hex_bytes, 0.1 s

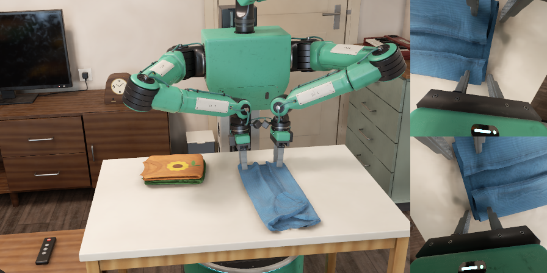R 113 790 1589, 7 99 -13, 8 -14 -99, 40. L 239 790 1604, -6 99 -13, -9 13 99, 41. Base. Camera 1586, -1 39 92, 100 3 0

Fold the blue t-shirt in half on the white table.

7FC8157FF7F77FA7FEB058027F18047F67FE800AF7800800800
